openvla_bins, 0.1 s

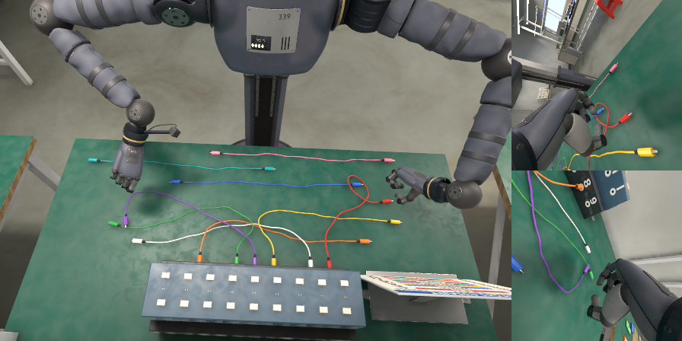R -379 30 969, -49 47 73, 11 87 -48, 10, tips 17 29 106, 18 64 108, 6 43 74, -10 40 66, -21 39 60. L 407 64 978, -42 50 76, 17 86 -47, 10, tips 18 -29 106, 18 -65 108, 6 -43 74, -10 -41 65, -22 -39 59. Base. Camera 1760, 2 -49 -87

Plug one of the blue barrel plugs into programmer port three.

141 124 132 127 122 136 26 128 128 128 128 128 128 128 128 128 128 128 128 128 128 128 128 128 128 128 128 128 26 128 128 128 128 128 128 128 128 128 128 128 128 128 128 128 128 128 128
